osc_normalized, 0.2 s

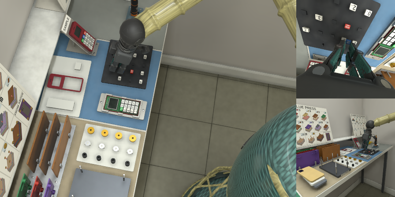R 728 44 856, 15 17 -97, -60 80 5, 13. Base. Camera 158 548 2245, 26 -32 -91, -70 -71 5

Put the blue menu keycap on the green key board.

[-0.266, 0.249, 0.038, 0.120, 0.007, -0.016, 0.87, 0.000, 0.000, 0.000]
